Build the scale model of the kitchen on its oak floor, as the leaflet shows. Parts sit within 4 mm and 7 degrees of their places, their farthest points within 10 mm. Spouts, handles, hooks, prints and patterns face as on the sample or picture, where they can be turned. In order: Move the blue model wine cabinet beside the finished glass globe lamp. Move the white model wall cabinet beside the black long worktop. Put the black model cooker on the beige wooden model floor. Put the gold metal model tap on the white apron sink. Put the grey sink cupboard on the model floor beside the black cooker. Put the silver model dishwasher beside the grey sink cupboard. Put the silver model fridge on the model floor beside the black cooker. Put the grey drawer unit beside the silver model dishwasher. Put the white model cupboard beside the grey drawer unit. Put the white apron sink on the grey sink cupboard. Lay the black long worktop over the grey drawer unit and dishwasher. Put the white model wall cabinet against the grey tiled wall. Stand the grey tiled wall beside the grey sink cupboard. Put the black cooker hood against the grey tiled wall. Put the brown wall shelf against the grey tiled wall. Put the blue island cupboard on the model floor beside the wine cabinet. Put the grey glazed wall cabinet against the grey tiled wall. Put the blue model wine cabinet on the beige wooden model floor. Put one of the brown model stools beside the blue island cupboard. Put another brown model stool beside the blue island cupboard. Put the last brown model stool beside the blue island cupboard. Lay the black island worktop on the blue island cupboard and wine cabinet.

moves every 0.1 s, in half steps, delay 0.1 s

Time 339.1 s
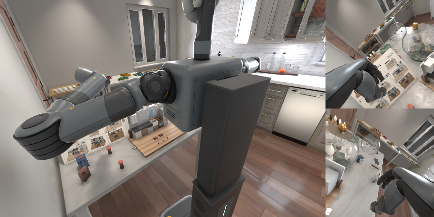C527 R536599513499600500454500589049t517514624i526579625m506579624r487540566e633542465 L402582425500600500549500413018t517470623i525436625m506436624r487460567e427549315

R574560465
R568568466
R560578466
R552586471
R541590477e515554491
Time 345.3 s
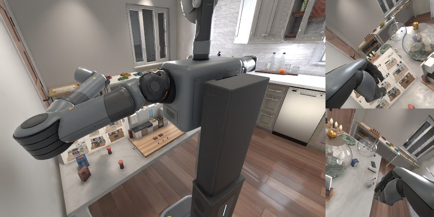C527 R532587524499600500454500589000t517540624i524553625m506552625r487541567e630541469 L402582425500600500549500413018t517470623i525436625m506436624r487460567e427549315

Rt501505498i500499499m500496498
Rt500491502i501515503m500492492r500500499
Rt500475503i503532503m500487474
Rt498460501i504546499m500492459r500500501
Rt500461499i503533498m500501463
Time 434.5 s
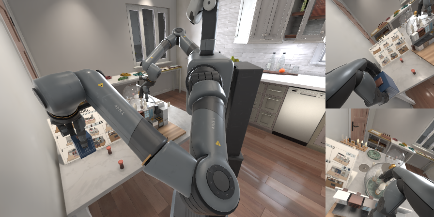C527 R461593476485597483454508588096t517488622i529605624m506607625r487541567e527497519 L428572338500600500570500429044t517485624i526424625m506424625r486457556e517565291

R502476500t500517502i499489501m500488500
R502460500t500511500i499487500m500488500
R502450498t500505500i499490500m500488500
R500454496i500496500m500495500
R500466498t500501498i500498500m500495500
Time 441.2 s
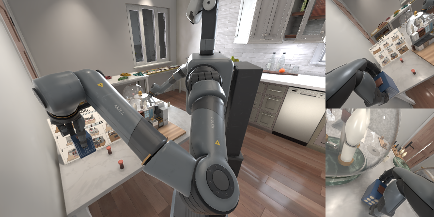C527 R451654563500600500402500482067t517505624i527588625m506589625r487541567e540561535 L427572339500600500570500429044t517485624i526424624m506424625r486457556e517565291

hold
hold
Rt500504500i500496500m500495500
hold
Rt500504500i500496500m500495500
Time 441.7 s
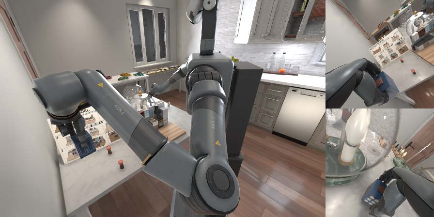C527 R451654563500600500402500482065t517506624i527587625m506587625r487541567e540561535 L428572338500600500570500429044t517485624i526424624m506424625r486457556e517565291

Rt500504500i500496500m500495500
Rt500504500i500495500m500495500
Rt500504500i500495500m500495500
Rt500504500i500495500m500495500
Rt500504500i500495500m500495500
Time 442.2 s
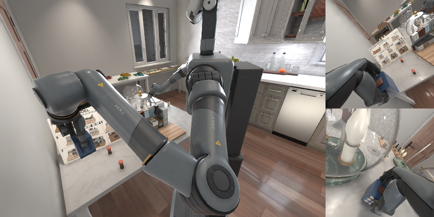C527 R451654562500600500402500482051t517512624i527580625m506579625r487541567e540561535 L428572338500600500570500429044t517485624i526424624m506424625r486457556e517565291

Rt500499500i500495500m500499500 Lt503478496i500511498m499512496
Rt500504499i500498499m500498499r500500499
Rt500513498i500496499m500495498r500500497
Rt501521497i499493499m500491498
Rt501522497i499490499m500490498r500500497
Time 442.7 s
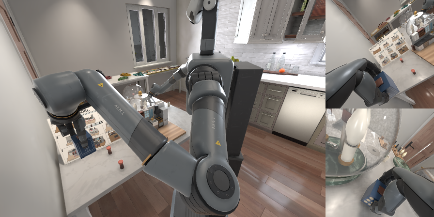C527 R451654562500600500402500482046t517514623i526577624m506577624r487541566e540561535 L428572338500600500570500429044t518485624i526424624m506425624r486457556e517565291

Ri499489498m500488497r500500497
Rt502521496i499488498r500500497
Rr500500497
Rr500500497 Lt501478496i500511498
R500488500
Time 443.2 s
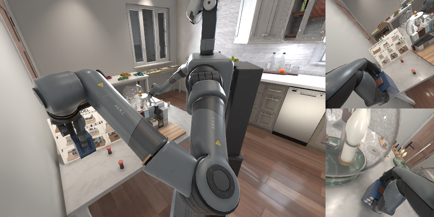C527 R451654563500600500402500482045t517515623i526576625m506576625r487541561e540561535 L428572338500600500570500429044t518485624i526424624m506425624r486457556e517565291

R502464500r500501497
R504438504500494500500
R507420510502488502500
R509416515502480502500r500501499
R513424523504470500500
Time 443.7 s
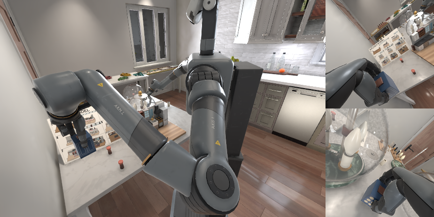C527 R452643564499600501402499478045t517515623i526576625m506576625r487542557e543552538 L428572338500600500570500429044t518485624i526424624m506425624r486457556e517565291

R514438527504466500500
R514450527504464500500
R513458523502464502500
R513464519502464500500
R513468517504464500500
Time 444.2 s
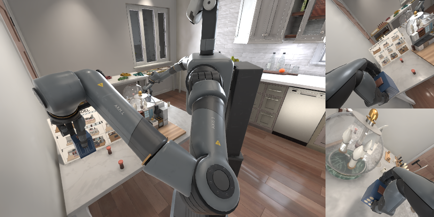C527 R455626570497600504414500449045t517515623i526576625m506576625r486543557e543547539 L428572339500600500570500429044t518485624i526424624m506425624r486457556e517565291

R515470515504464500500
R515474513504464498500
R513476513504466498500
R513476511504464498500
R513476509504464498500 Lt500478496i500511498
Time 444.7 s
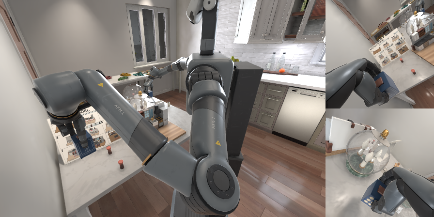C527 R459618575496600506436502423045t517515623i526576625m506576625r486543557e535548538 L428572338500600500570500429044t518485624i526424624m506425624r486457556e517565291

R512478505502464498500
R512478503502464496500
R512480503504464496500
R512480501504464498500
R512480499502464498500t503522496
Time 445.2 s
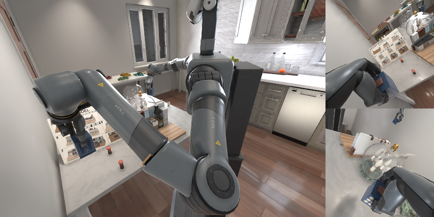C527 R462612577495600508467506406045t517515623i526576625m506576625r486543557e524548534 L428572338500600500570500429044t516485624i526424624m506424624r486457556e517565291

R512480497502464496500
R512482495504462496500
R512482495504462498500
R514482493502464496500
R513482491502464496500
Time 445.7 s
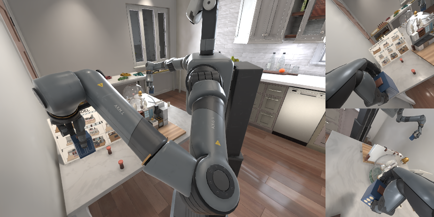C527 R465607576494599508502509400045t518515624i526576625m506576624r486543557e517546532 L427572338500600500570500429044t516485624i526424624m506424624r486457556e517565291

R511484489502464498500
R513484487502464496500
R511482485502462496500
R511482485502462498500
R511482483502464498500 Lt503478496i500511498m499511497
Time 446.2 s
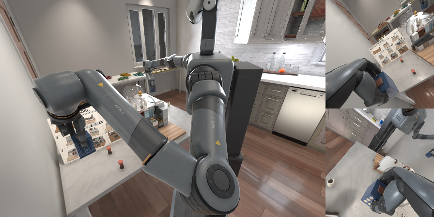C527 R468603573494600508537510408045t518515624i526576625m506576624r486543557e520540534 L428572339500600500570500429044t516485624i526424624m506424624r486457556e517565291

R511482481502464496500
R511484481502464496500
R511484479502464498500
R511484477500464496500
R511484477500464496500
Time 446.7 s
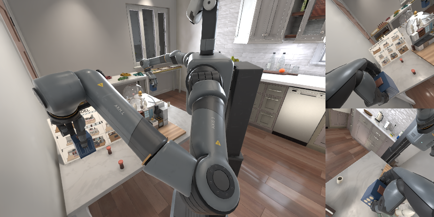C527 R471599568494599508567510426045t518515624i526576625m506576624r486543557e525533536 L428572338500600500570500429044t517485624i526424624m506424624r486457556e517565291

R510484475502462498500
R510484473502464498500
R508484471500464496500
R510484471500464496500
R510486469500464496500
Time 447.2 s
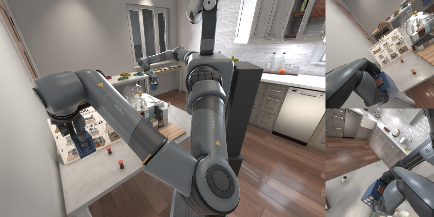C527 R474594561494600507589508454045t518515624i526576625m506576624r486543557e531527537 L428572338500600500570500429044t517485624i526424624m506424624r486457556e517565291

R508486467500464498500
R508486467500464498500
R510486465500464498500
R510486463500464498500
R508486463502464498500
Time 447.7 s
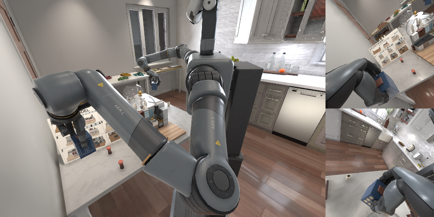C527 R476591552494600505599506488045t518515624i526576625m506576624r486543557e536523537 L428572338500600500570500429044t517485624i526424624m506424624r486457556e517565291

R508488461500464496500
R510488461500464496500
R507488459500464498500
R507488457500464498500
R507490455500464498500
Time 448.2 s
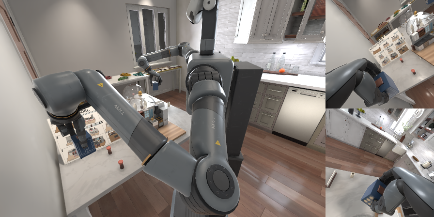C527 R479588543495600504598504519045t518515624i526576625m506576624r486543557e540519537 L428572338500600500570500429044t517485624i526424624m506424624r486457556e517565291

R507490455500464498500e510484497
R507492455500464498500
R507492451498464498500
R507494451498464498500
R505494452500464500500t501522496
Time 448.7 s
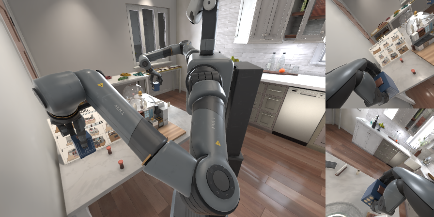C527 R481585529495600501584503555045t518515624i526576625m506576624r486543557e543516537 L428572338500600500570500429044t517485624i526424624m506424624r486457556e517565291

R505494450500464500500
R505496448498464498500
R505498446500464498500
R505498446500464500500
R504500444498464500500
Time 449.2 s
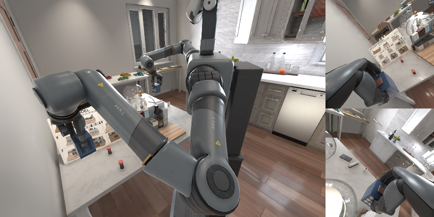C527 R482584515496600500560503580045t517515624i526576625m506576624r486543557e542516537 L428572338500600500570500429044t517485624i526424624m506424624r486457556e517565291

R504504444498464500500
R502506442500464500500
R502506442500464500500
R502508440500462500500
R500512438500462500500
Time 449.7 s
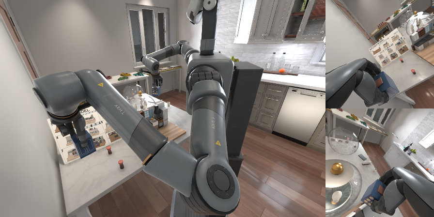C527 R483585499496600498529503596045t517515624i526576625m506576624r486543557e536516536 L428572338500600500570500429044t517485624i526424624m506424624r486457556e517565291

R500516436500464500500e451504491
R498520436500464500500
R498526434500464500500
R498530434500464500500
R496536432500462502500e428506468
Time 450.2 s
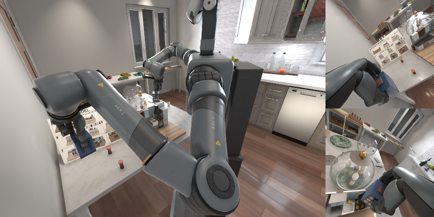C527 R483591481497600497493502600045t517515624i526576625m506576624r486543557e522519533 L428572338500600500570500429044t517485624i526424624m506424624r486457556e517565291

R494544430500462502500e419492455
R492554432500464500500e419504449
R490564433500464498500
R488576435502466500500
R486586443502470500500
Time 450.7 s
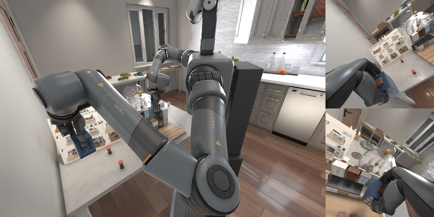C527 R481605462498600497459502591045t517515624i526576625m506576624r486543557e500523521 L428572338500600500570500429044t517485624i526424624m506424624r486457556e517565291

R487594451500476500500
R488598461500480498500
R490594471502486498500
R491586481502490500500
R495562490
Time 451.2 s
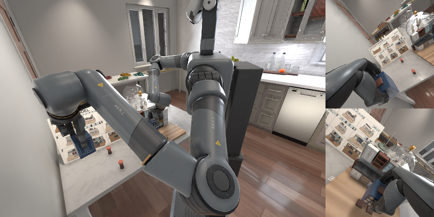C527 R478630450500600500440500580045t517515624i526576625m506576624r486543557e487540506 L428572338500600500570500429044t517485624i526424624m506424624r486457556e517565291

R498526498
R500504500 Lt501478496i500511498m499511497
hold
hold
R500514500500498500500
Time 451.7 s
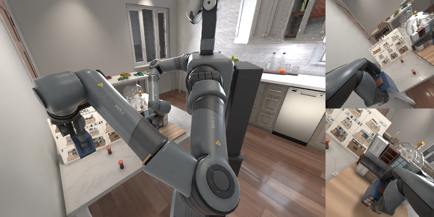C527 R477639448500600500438500579045t517515624i526576625m506576624r486543557e486545503 L428572338500600500570500429044t517485624i526424624m506424624r486457556e517565291

R500530500
R500528500
R500516500
R500508500
hold
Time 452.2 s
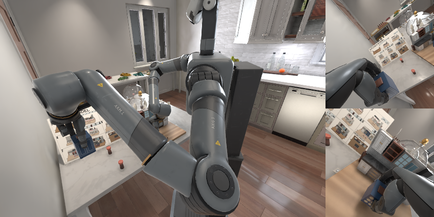C527 R477644448500600500437500578045t517515624i526576625m506576624r486543557e486548502 L427572338500600500570500429044t517485624i526424624m506424624r486457556e517565291

hold
R500500500
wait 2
R502500502500498500500
R504502502502496500500
R504502502
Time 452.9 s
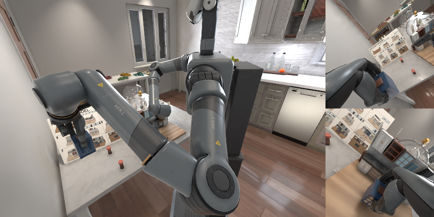C527 R477645448500600500437500578045t517515624i526576625m506576624r486543557e486549502 L428572338500600500570500429044t517485624i526424624m506424624r486457556e517565291

R504502502
R502506502
R502508502
R502514500500498500500
R500520500
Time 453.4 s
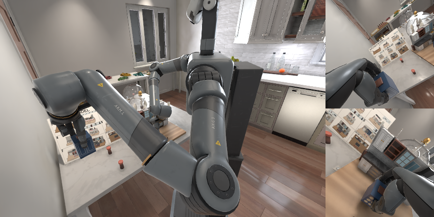C527 R478646448500600501436499577045t517515624i526576625m506576624r486543557e486550501 L428572338500600500570500429044t517485624i526424624m506424624r486457556e517565291

R500518500
R500512500
R500508500
hold
hold
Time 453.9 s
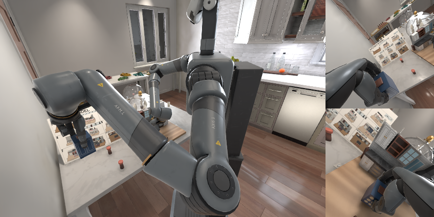C527 R478650448500600501435499576044t517515623i526576625m506576624r486543557e486552500 L428572338500600500570500429044t517485624i526424624m506424624r486457556e517565291

hold
R500506500t501511499i500495499m500494499
Rt500501500i500500501m500499500
Rt500499500i500501500m500501500
Rt500499500i500502500m500502500
Rt500498500i500502500m500502500
Rt500498500i500503500m500503500
Rt500494500i501507500m500507500r500499504
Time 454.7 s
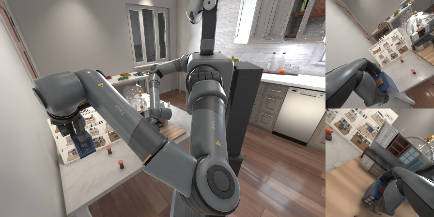C527 R478651448500600501435499576050t517512624i526578625m506578625r486543557e486552500 L428572338500600500570500429044t517485624i526424624m506424624r486457556e517565291

Rt500496500r500498506
Rr500498507
Rr500499505
R500486500m500501500r500500504 L501502512
R502462500 L500508532
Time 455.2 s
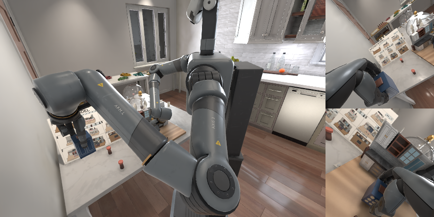C527 R478651448500600501435499576061t516508624i527585625m506585624r487540564e486552500 L428572338500600500570500429044t517485624i526424624m506424624r486457556e517565291

R502438500 L502512556500502500500
R500422502 L503518574
R500410502 L508522588
R498402502 L510526596500502500500
R496396504e512438527 L514528599
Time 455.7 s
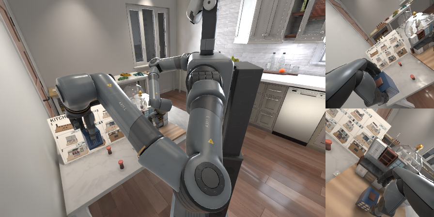C527 R478633448500600501435499576061t516508624i527585625m506586624r487540566e486541504 L428576354500600499570499428044t517485624i526424624m506424624r486457556e512564292

R496396506e520438527 L518528599502502500500
R497398508e524436525 L522528599502502500500t503478496i500511498m499510497
R493396510e530434526 L526528599500502500500
R489398513e538438532 L530528596500502500500
R487398519e546442531 L534530596502502500500
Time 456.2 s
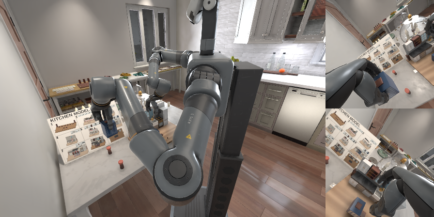C527 R476604450500600501435499576061t516508624i527585625m506586624r487540566e491523511 L433584381501600499568499427044t517485624i526424624m506424624r486457556e501563296

R484400525e554446535 L536530594502502500500
R478404531e560450532 L540530592502504500500
R474410540 L546532589
R467416550 L548532587500502500500
R460430563 L549534585500502500500
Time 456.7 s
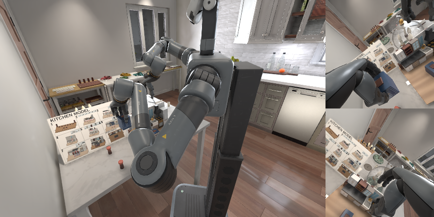C527 R471577457500600500435500576061t516508624i527585625m506586624r487540566e507508522 L444592407501600499567499425044t517485624i526424624m506424624r486457556e489572308

R455448575 L553534585
R449466583 L557536583500502498500
R445484588 L559536578
R445506586 L561536574502504500500
R447528581502502502500 L563538572
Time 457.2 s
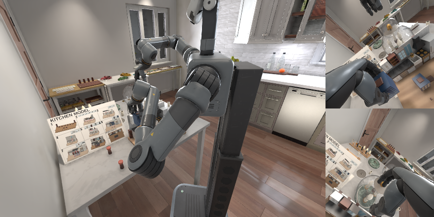C527 R459565475500600500435500576061t516508624i527585625m506586624r487540566e526507531 L457601428501600499565498424044t517485624i526424624m506424624r486457556e482582326

R456548569 L566542568500502498500
R469562550 L568544566500502498500
R480564529 L568548562
R491554513 L568554556500502500500
R498534502e494502498 L563564546
